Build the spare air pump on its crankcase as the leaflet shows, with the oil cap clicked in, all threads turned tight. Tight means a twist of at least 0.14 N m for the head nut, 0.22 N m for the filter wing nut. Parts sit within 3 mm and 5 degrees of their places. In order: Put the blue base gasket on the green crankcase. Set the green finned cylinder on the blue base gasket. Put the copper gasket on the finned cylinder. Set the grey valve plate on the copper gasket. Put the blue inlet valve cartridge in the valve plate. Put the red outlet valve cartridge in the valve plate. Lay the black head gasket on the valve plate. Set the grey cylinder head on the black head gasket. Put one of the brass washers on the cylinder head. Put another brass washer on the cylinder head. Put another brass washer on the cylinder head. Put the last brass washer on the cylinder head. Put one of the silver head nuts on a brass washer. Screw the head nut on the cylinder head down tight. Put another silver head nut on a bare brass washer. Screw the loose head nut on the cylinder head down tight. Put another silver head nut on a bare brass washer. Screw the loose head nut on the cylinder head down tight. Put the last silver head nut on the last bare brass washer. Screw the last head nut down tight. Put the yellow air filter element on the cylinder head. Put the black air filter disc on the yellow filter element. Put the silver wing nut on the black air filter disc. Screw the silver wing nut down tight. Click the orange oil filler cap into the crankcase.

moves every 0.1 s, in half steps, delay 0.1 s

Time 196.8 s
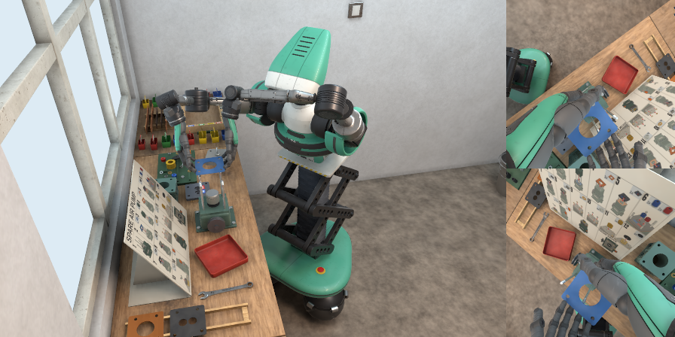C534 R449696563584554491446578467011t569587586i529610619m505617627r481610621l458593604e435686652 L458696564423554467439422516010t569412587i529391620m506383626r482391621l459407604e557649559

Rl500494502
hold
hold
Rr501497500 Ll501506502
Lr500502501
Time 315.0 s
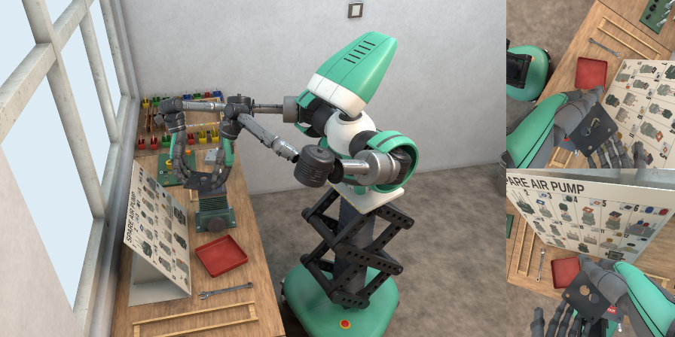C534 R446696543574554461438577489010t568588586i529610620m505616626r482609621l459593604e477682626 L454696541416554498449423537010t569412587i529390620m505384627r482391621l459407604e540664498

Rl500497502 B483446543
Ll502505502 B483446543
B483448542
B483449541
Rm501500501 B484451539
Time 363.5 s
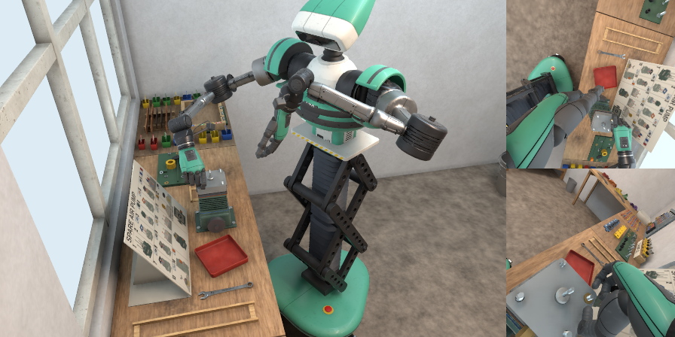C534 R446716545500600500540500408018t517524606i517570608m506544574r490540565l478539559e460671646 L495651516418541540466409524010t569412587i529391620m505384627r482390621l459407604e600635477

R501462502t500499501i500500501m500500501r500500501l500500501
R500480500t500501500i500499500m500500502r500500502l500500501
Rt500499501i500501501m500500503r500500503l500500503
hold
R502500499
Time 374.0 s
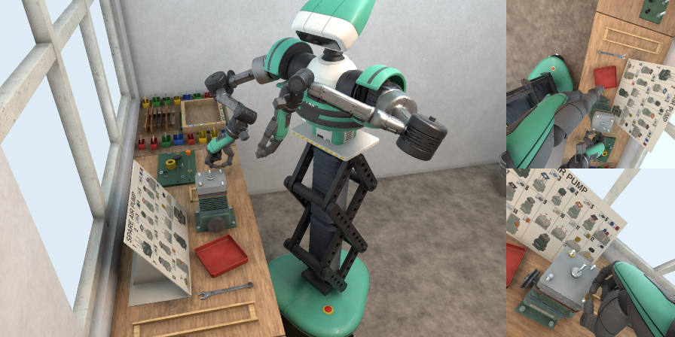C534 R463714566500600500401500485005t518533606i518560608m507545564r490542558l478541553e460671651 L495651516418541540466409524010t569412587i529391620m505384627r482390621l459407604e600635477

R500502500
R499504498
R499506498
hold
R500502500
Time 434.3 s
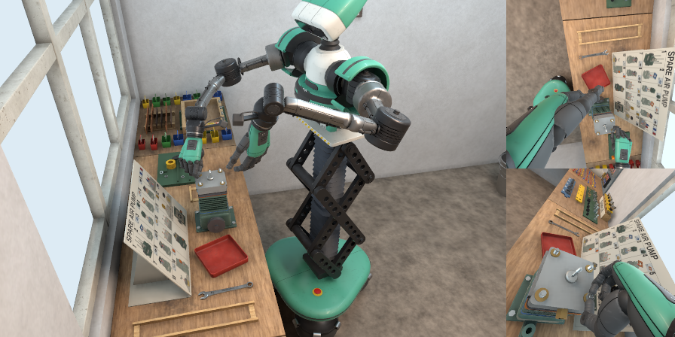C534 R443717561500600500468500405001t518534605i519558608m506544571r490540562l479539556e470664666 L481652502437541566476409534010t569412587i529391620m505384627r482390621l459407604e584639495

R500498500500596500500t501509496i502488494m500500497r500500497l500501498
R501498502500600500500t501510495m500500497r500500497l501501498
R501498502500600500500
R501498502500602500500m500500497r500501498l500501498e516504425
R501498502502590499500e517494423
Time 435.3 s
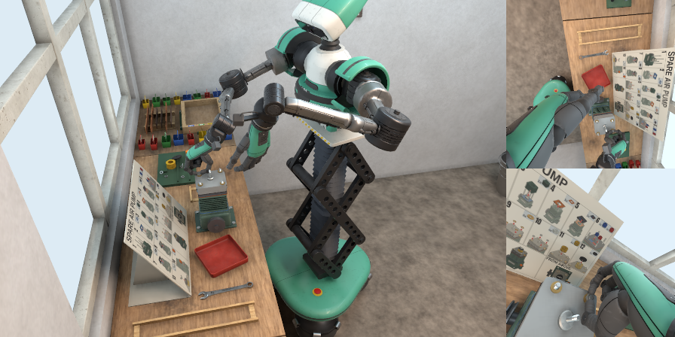C534 R444717561500600500400500503001t517534606i520556609m506545563r490541557l478542551e475667646 L481652502437541566476409534010t569412587i529391620m505384627r482390621l459407604e584639495

hold
R500498500502498499500t501506497i500493496
R498498501502496499500t500501499i500499499r500499500
R498498501502476499500t500499500i500501500
R497500500500434500500t500498500i500501500e479490554
R497500500500400500500t500497500i500502499
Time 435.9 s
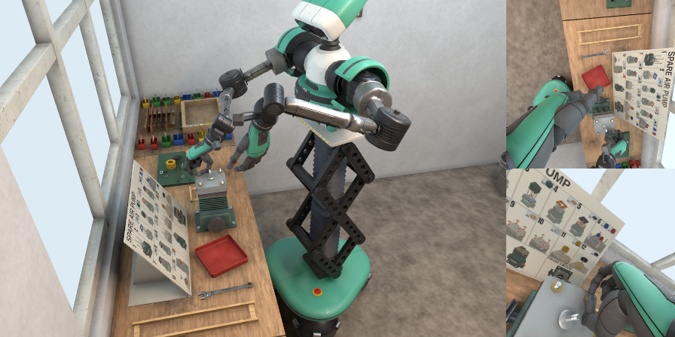C534 R444717561500600500401500490003t517533607i520558609m506545563r490541556l478542551e473666651 L481652502437541566476409534010t569412587i529391620m505384627r482390621l459407604e584639495

R498500501500386500500t500497500i500502499
R498500501500386500500t500495500i500507500m500499503r500500503l500499502
R500500500500396500500i498505500m500499507r500499504l500498503e489478544
R499500498499406498500t500499500m500499508r500501505l501498506
R499498498499410498500t500502500m500500506r500500505l500499504
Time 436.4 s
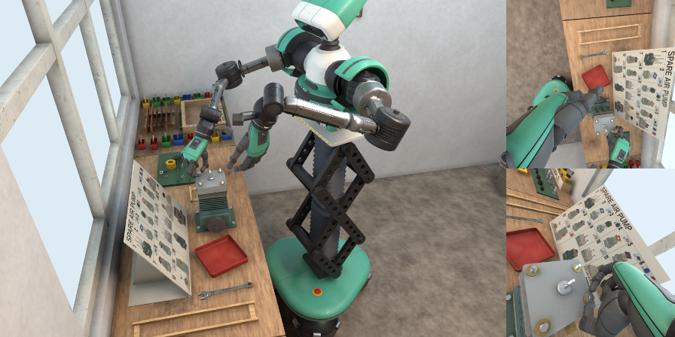C534 R444717561499600501446500416011t517528606i520564609m506544566r490541559l478541553e470664665 L481652502437541565476409534010t569412587i529391620m505384627r482390621l459407604e584639495

R500500497499412498500m500500505r500500504l500500503
R500500497499412498500r500499503l500500502
R502500499499406498500r500500502
R503500498499402498500r500500502
R505500497497428500500l500500501e515484426
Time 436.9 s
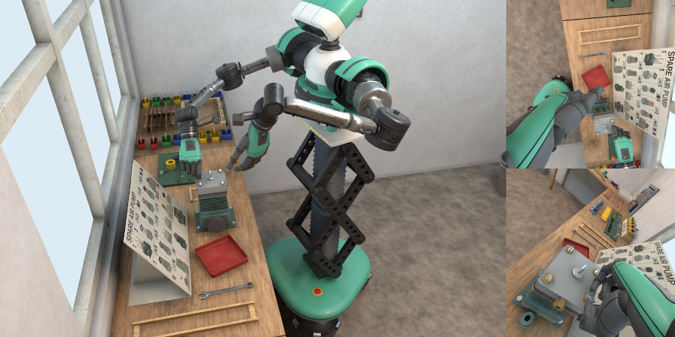C534 R443717560499600501525501403009t517529607i518564608m506543574r490540565l478540558e471664657 L481652502437541565476409535010t569412587i529391620m505384627r482390621l459407604e584639495

R503498498497468500500t501500500
Rl500499501
hold
R500500503
hold
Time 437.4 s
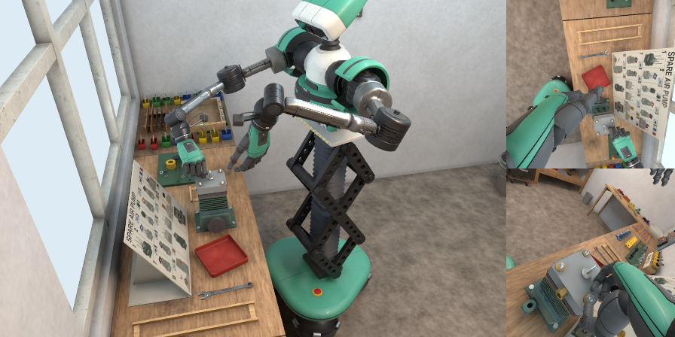C534 R444717560500600499554499416009t518530606i518564608m506543574r490540566l478539559e473662648 L481652502437541566476409534010t569412587i529391620m505384627r482390621l459407604e584639495

Rt500504500i500495500
Rt500505500
R500500500501504502500i500494500
R500500500501508502500t500498500i501494500
R500498500500514500500i501494499
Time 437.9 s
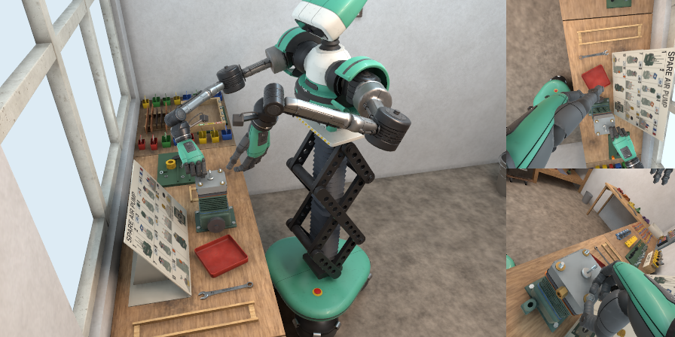C534 R443717560499600500552500415004t518533607i518559609m506543574r490540566l478539560e473662649 L481652502437541566476409534010t569412587i529391620m505384627r482390621l459407604e584639495

R500498500500530500500t500500499i500498499
R497500502500550500500t500505497i501496496m500500498r500500498l501500499
R496500505500570500500t501510495i502492494m500500497r500500497l501501497
R498498504500580500500t500506498i501494497m500500497e486480564
R500496503500584500500i501494497m500500497r500500497l501500497e489480547
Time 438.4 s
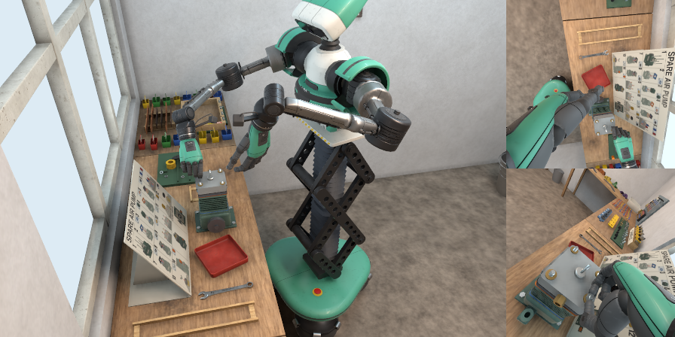C534 R443717560499600501512501401002t518534605i519557608m506543572r490540564l479539558e470662662 L481652502437541566476409534010t569412587i529391620m505384627r482390621l459407604e584639495

R501498502500584500500t501505498i501493496m500500497r500500497l500500498e499508530
R500498503500588500500t501506497i502491495m500500497l500500498e506528513
R500498503497592500500t501507496i501490494m500500497r500500497l500500498
R498498501498596501500t501507496i501490494m500500497l500501498
R501498502500600500500t501509496i502488494m500500497r500501497l500501498
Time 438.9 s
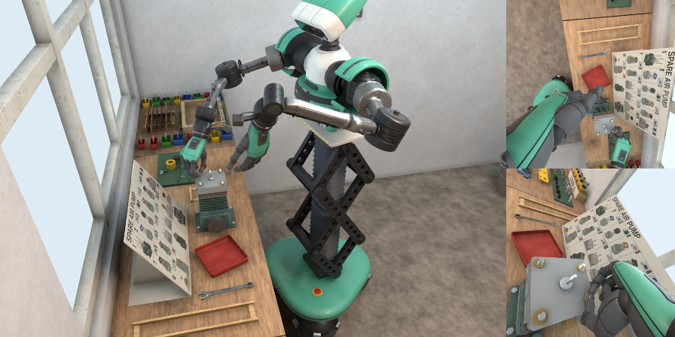C534 R443717561500600500444500417001t518534606i519557608m506543568r490540560l479540555e470665665 L481652502437541566476409534010t569412587i529391620m505384627r482390621l459407604e584639495

R501498502500602500500m500500497l500501498
R500498500502602499500e517500423
R503498500502588499500t501510495i500488493m500501498r499501498l500501498
R500498500503558500500e514492446
R500500500503530500500
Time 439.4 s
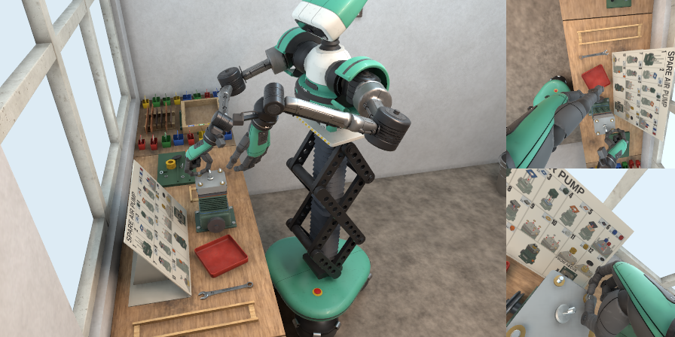C534 R444717561500600500400500490001t517534606i521556609m506544564r490541557l478541552e474667650 L481652502437541565476409534010t569412587i529391620m505384627r482390621l459407604e584639495

Ri501489493r500502499
hold
hold
hold
R500500500500496500500t501506497i500493496
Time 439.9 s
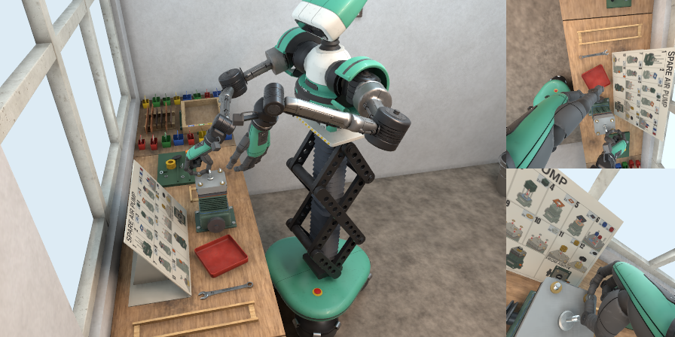C534 R444717561500600501400500504001t518534606i520556609m506545563r490543556l478542551e475666646 L481652502437541565476409534010t569412587i529391620m505384627r482390621l459407604e584639495

R500500500500486500500t500501500i500499500
R497500500500448500500t500499500i500501500
R497500500500408500500t500498500i500501500e476490578
R497500500500388500500t500497500i500502499
R498500501500384500500t500497500i500502499
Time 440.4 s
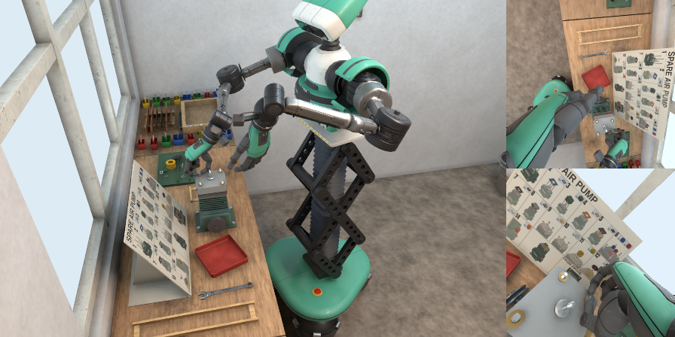C534 R443717561500600501414500448005t518531607i520559609m506545563r490543556l478542551e471665659 L481652502437541566476409534010t569412587i529391620m505384627r482390621l459407604e584639495

R499498498497394500500t499494501i499507499m500499504r500498502l500499501e489480551
R499498498497406500500t499496500i498507499m500500506r500499503l501498505
R500496497499412498500t500500499i498504499m500500507r500498506l500498504
R500500497499412498500t500503499m500500506r500499504l500500505
R500498497497412500500i499499500m500499505r500497504l500499504
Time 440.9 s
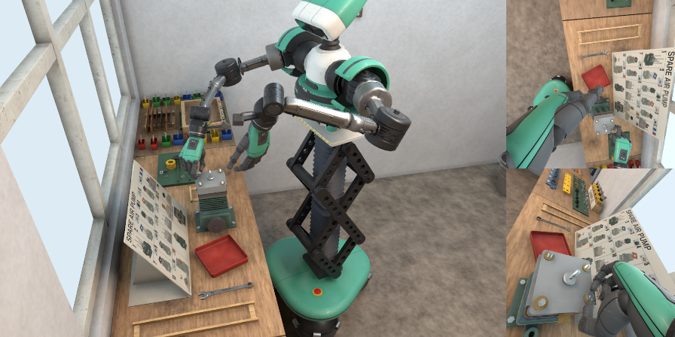C534 R443717560500600501485501401011t517528606i518565608m506544570r490541561l478540555e470662664 L481652502437541565476409534010t569412587i529391620m505384627r482390621l459407604e584639495

R500500500497410500500r500498503l501499504
R502500499500404500500m500500502r500499503
R505500497499414498500
R505498497497452500500
Rr500501501
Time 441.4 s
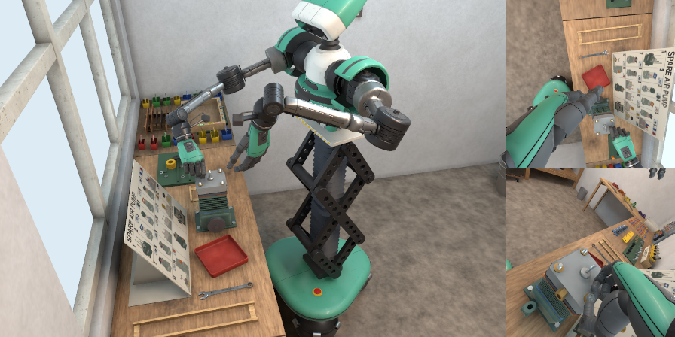C534 R444717560501600500552499415009t517530606i518565608m506543574r490539564l479539559e473664649 L481652502437541565476409534010t569412587i529391620m505384627r482390621l459407604e584639495

R500498503501498502500r500501501
Rr500501501
R498500501500500500500r500500501
hold
R502500499
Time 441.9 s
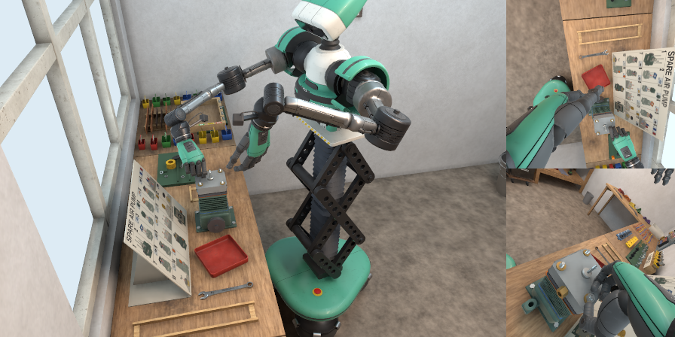C534 R443717560500600499554500416009t517530606i518565608m506543574r490540566l479539559e474663647 L481652502437541565476409534010t569412587i529391620m505384627r482390621l459407604e584639495

hold
hold
hold
R498500501500502500500t500501500i500498500
Rt500505500i500495500
R500500500500506500500
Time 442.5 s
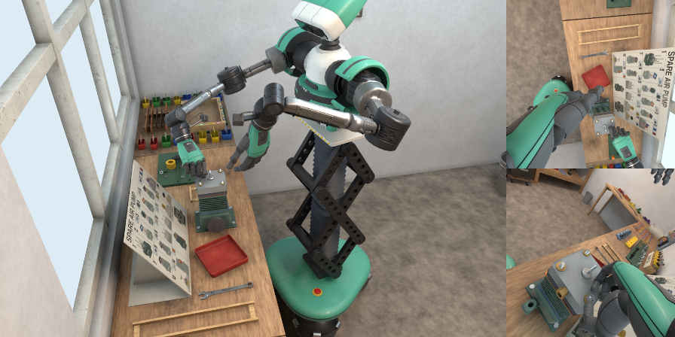C534 R444717560500600500554500416008t517530606i518564608m506543574r490540566l479539559e473663648 L481652502437541566476409534010t569412587i529391620m505384627r482390621l459407604e584639495

R500498500500512500500i501495500
R500498500500528500500t500497500i500495500
R498500501501546502500i500495500e486500554
R498500501501568502500t500500499i500498499
R498500504500582500500t501506497i501495496m500500498r500501498l500501499
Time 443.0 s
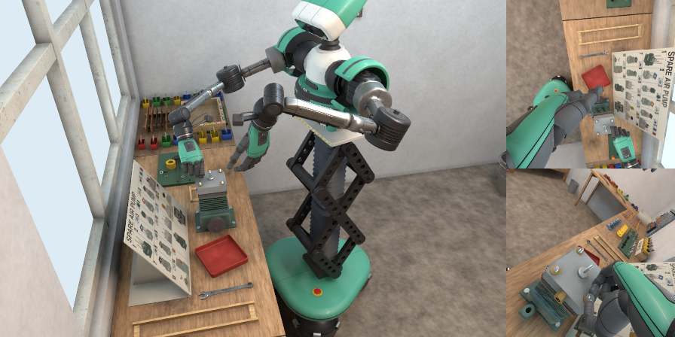C534 R443717560499600500530501404005t517530607i518557609m506543574r490540566l479539559e471664658 L481652502437541566476409534010t569412587i529391620m505384627r482390621l459407604e584639495

R498498504498586501500t502511495i502492494m500500497r500500497l501500497
R500498503500586500500t501510495i502490494m500500497e498504533
R500498503499588498500t501510496i502489494m500500497r500500497l501500497e507526514
R500496503497592500500m500500497r500500497
R500496503500596500500m500500497l500500498
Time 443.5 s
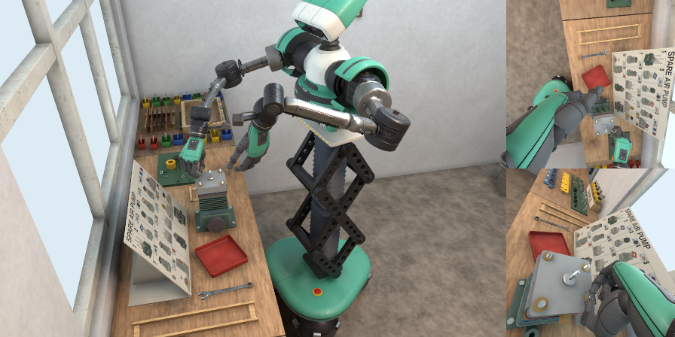C534 R443717561500600500453500412001t518534605i518557608m507544570r490540562l479539556e471666665 L481652502437541566476409534010t569412587i529391620m505384627r482390621l459407604e584639495

R498498501500600500500m500500497r500500497l500500498
R500498500500600500500m500500497l500500498
R501498502500600500500e516504425
R501498502501590502500m500500497r499501498l500501498e515492424
R500498500503562500500
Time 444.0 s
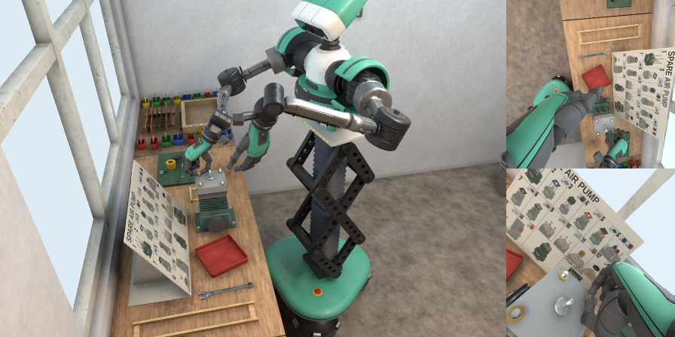C534 R444717561500600500402500482001t518534606i518557608m507544565r491540559l479539553e474668650 L481652502437541565476409534010t569412587i529391620m505384627r482390621l459407604e584639495

R500498500502532499500
R498498501502512499500m500501499r500501499l500501499
hold
hold
Rr500501499l500501500
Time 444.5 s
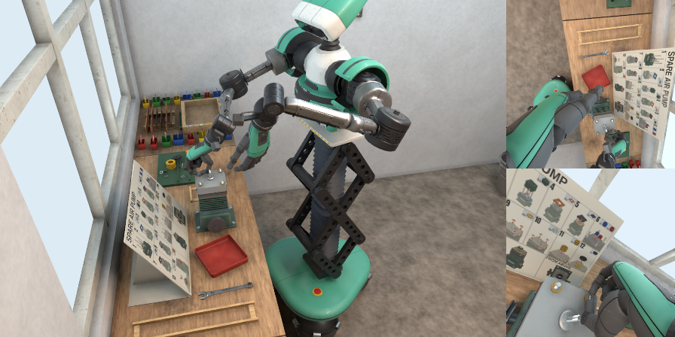C534 R444717561500600500400500504002t518534606i518557608m507545563r490541557l478541551e475668646 L481652502437541565476409534010t569412587i529391620m505384627r482390621l459407604e584639495

Rt500506497i501493496
R500498500500496500500t500501500i500499500r500499500l500499500
R498498501500476500500t500499500i500501500r500499501l500499500
R497498500500434500500t500498500i500501500
R497500500500398500500t500497500i500502499e475488583
R498500501500384500500t500497500i500503499
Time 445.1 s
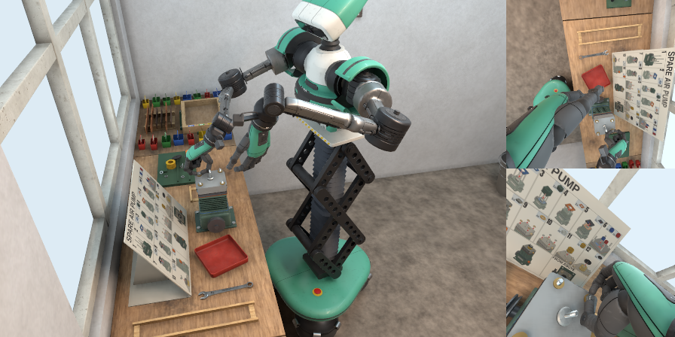C534 R444717561500600501402500481004t518533606i518558609m507545563r490541557l478541551e474668651 L481652502437541566476409534010t569412587i529391620m505384627r482390621l459407604e584639495

R498500501500386500500t500495500i499506499m500499503r500500502l501500501
R499500498499396498500m500499507r500498503l501499503e490480541
R500500497499406498500t500499500i500503500m500498507r500499505
R500498497497410500500t500502500m500500506l500499506
R500500497497412500500m500500505
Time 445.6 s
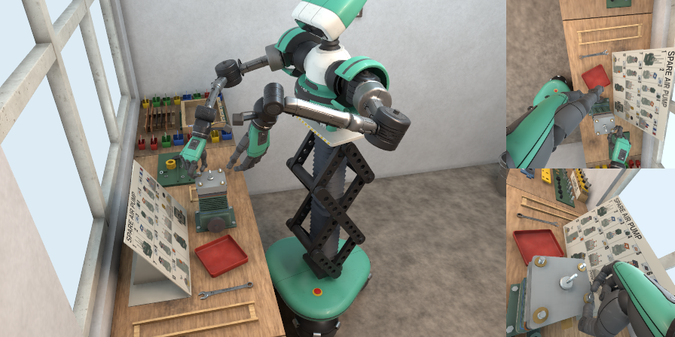C534 R443717561499600502460501408011t518527606i518565608m507543569r490540560l479540554e470663665 L481652502437541565476409534010t569412587i529391620m505384627r482390621l459407604e584639495

R500500497499412498500r500500502
R502500499499408498500r500500502
R503500498499402498500r500500502l501500501
R506500498497428500500r500500502l501500501e513486428
R504498499497468500500
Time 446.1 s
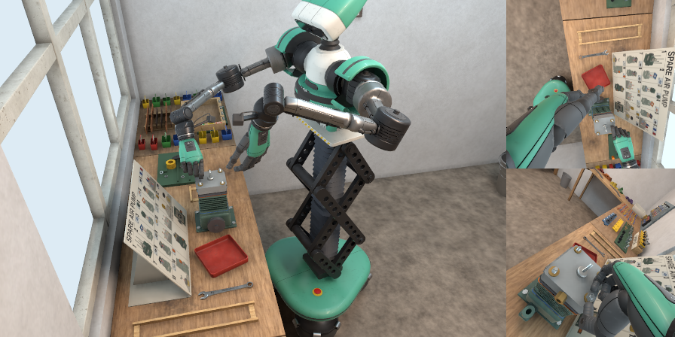C534 R444717560500600500548500412009t518530606i518565608m507543574r490540564l479539559e473664649 L481652502437541565476409535010t569412587i529391620m505384627r482390621l459407604e584639495

hold
hold
hold
hold
R499500498t500504500i500496500
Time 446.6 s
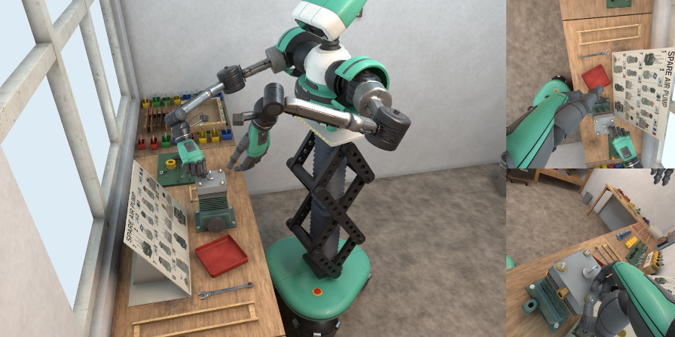C534 R444717560500600499554499416009t518530606i518565608m507543574r490540565l479539559e473663648 L481652502437541565476409535010t569412587i529391620m505384627r482390621l459407604e584639495

R499500498501502502500t500505500i500495500
R500500500501506502500i500495500
R501498502500512500500t500498500i501495500
R500498500500528500500i501495500
R500500500500546500500i500497500
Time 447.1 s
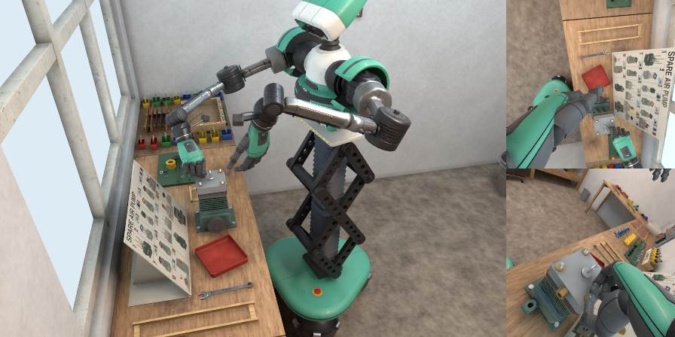C534 R444717560500600500548500412004t518532607i518559608m507543574r490540565l479539559e472663652 L481652502437541566476409534010t569412587i529391620m505384627r482390621l459407604e584639495

R497500502500566500500t500503498i500497498e484492565
R498498504500580500500t501508497i501494496m500500497r500501498l500500498
R498498504500584500500t501511495i502491494r500500497
R500498503500584500500t501509496m500500497l501500497e500506534
R498498501499586498500t501510496i502489494m500500497r500500497e507532514
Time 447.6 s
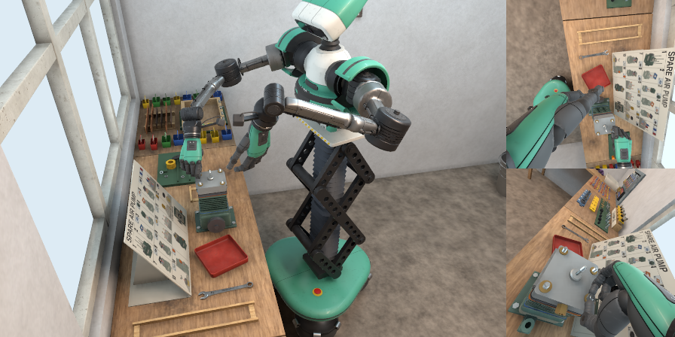C534 R444717561499600501485501401002t518534605i519557608m507543571r490540563l479539558e470662665 L481652502437541566476409534010t569412587i529391620m505384627r482390621l459407604e584639495

R498498501499592498500m500500497r500500497l501501498
R498496501500596500500m500500497l500500498
R500498503501598502500m500500497r500500497l500500498
R500498503500600503500
R500498503500602500500m500500497r500501497l500501498e516506428
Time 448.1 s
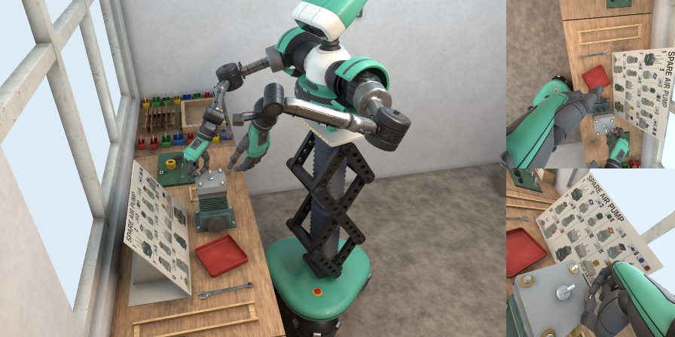C534 R444717561500600501421501439001t518534606i518557608m507543567r490540560l479540555e471666661 L481652502437541566476409534010t569412587i529391620m505384627r482390621l459407604e584639495

R500498503500592500500e517496427
R500498503501564502500
R500498503500534500500m500501498r499501499l500501498
R500498503500514500500t500508496i502490494
Rt500507497i502491495r499501499
